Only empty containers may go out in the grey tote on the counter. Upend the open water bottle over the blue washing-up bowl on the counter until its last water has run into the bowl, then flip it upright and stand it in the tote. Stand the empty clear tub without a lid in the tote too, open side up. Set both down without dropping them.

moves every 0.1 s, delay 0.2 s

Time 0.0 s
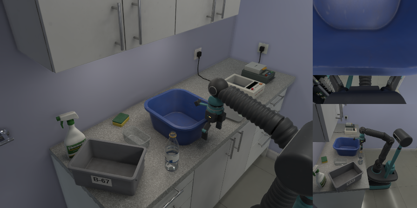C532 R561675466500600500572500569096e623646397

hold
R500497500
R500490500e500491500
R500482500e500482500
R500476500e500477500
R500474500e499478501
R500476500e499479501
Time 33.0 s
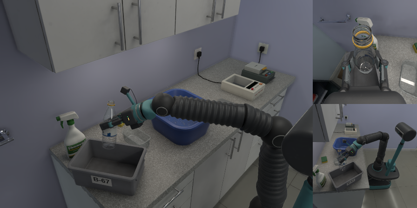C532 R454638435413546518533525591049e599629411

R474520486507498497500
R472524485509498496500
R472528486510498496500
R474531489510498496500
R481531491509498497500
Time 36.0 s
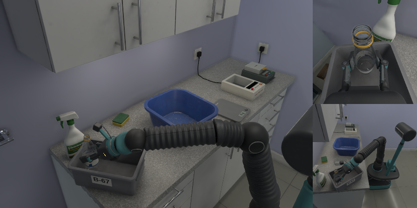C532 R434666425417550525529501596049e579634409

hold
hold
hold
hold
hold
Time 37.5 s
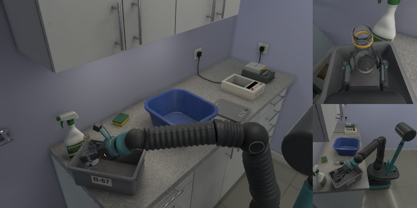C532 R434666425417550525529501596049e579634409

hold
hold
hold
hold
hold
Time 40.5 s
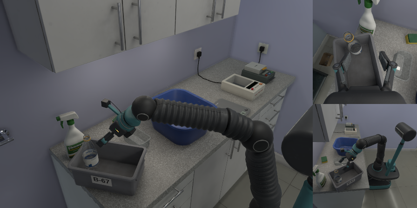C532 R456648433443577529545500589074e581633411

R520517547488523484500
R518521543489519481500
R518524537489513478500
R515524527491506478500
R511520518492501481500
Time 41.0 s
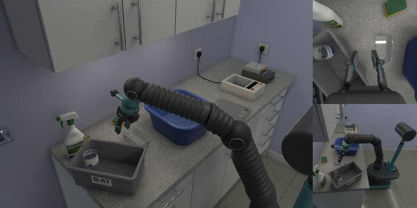C532 R466656453476594525571500570036e569638418

R507514509494499487500
R504510506496499492500
R502504503499500495500
R500503502
hold
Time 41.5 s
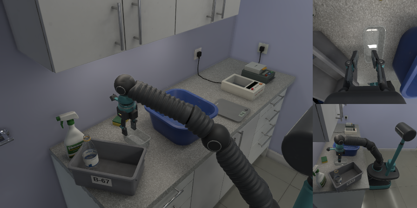C532 R470664460501599514571490570036e553649427

R501500500500500500500
hold
hold
hold
R500500501
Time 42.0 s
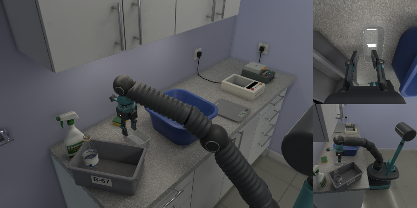C532 R471664460502599514571489570036e553649427

hold
hold
hold
hold
hold
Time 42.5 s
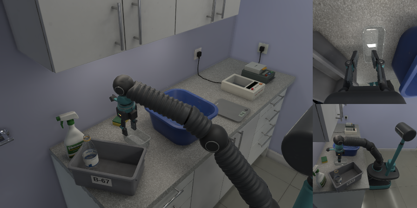C532 R471664460502599514571489570036e552649427

hold
hold
hold
hold
hold
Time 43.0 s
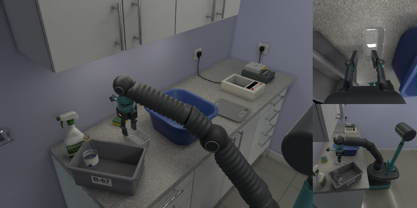C532 R471664460502599514571489570036e552649427

hold
hold
hold
hold
hold
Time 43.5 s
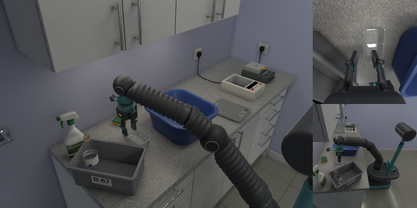C532 R471664460502599514571489570036e553649427

hold
hold
hold
hold
hold
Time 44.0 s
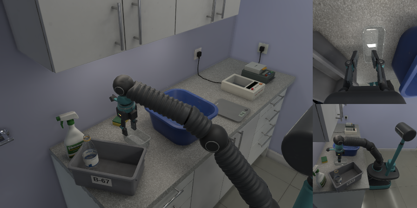C532 R471664460502599514571489570036e553649427

hold
hold
hold
hold
hold
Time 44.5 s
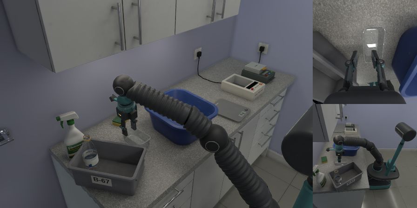C532 R471664460502599514571489570036e553649427

hold
hold
hold
hold
hold
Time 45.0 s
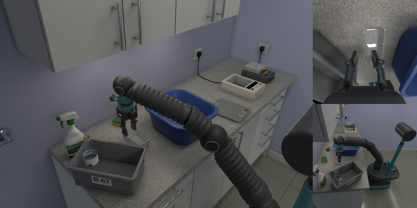C532 R471664460502599514571489570036e553649427

hold
hold
hold
hold
hold
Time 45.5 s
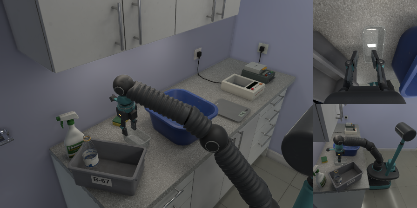C532 R471664460502599514571489570036e553649427

hold
hold
hold
hold
hold
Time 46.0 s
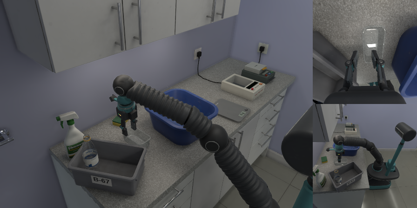C532 R471664460502599514571489570036e553649427

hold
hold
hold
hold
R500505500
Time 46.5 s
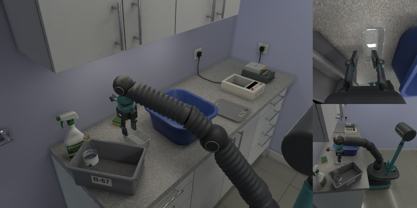C532 R471664460502599514571489570036e553649427

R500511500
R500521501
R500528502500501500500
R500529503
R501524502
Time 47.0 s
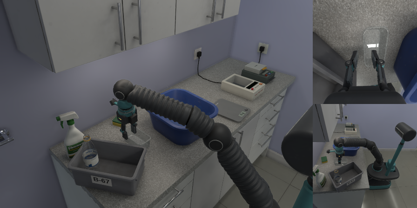C532 R470672461502599514571489570036e557646426

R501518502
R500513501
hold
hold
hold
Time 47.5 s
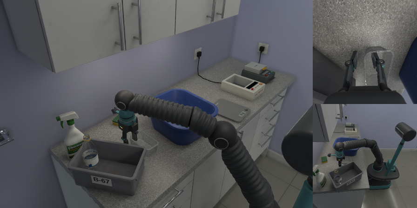C532 R471681461502599514571489569037e560644425

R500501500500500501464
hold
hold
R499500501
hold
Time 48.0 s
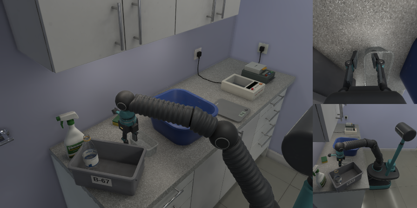C532 R471681461501599514572489569029e560644425

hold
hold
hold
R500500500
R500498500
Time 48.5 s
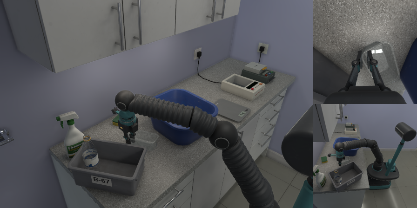C532 R471681462501599515572489569010e560644425

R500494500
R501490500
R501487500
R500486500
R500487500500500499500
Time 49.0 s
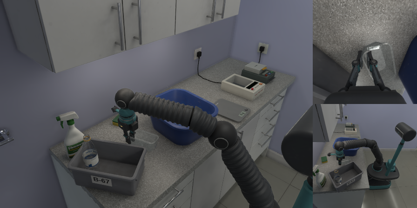C532 R471677462501599514572489569009e559644426

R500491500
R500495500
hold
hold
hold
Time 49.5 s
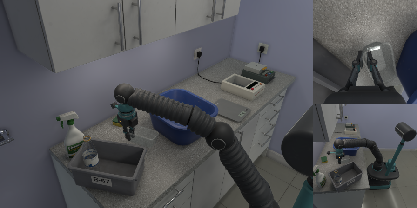C532 R470674462502599514571489569009e557646426

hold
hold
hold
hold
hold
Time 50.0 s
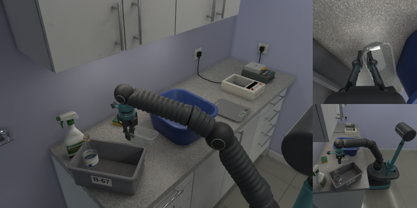C532 R470674462502599514571489569009e557646426

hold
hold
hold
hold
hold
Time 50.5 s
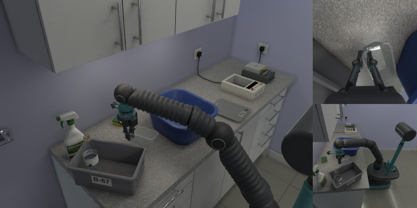C532 R470674462502599514571489569009e557646426

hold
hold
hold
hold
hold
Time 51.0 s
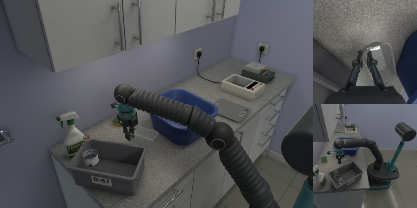C532 R470674462502599514571489569009e557646426

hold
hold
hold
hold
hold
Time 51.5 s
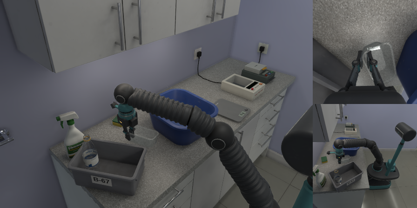C532 R470674462502599514571489569009e557646426

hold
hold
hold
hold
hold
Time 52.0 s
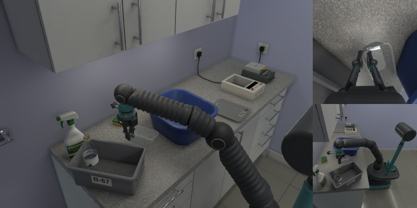C532 R470674462502599514571489569009e557646426

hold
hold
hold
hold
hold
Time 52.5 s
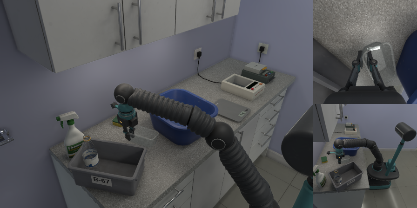C532 R470674462502599514571489569009e557646426

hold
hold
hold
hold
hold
